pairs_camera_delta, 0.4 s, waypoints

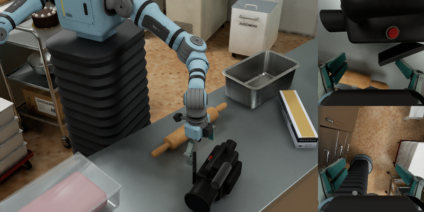R -719 -28 1297, 5 81 59, -87 -26 42, 120. L 136 150 1250, 12 74 66, -54 60 -58, 120. Camera 936, -4 -81 -59

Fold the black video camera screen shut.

R: position x=+0 y=+0 z=+0 rotation rx=-0.1 ry=-0.1 rz=+0.1 | L: position x=+31 y=-9 z=+8 rotation rx=+0.5 ry=-0.3 rz=+0.3
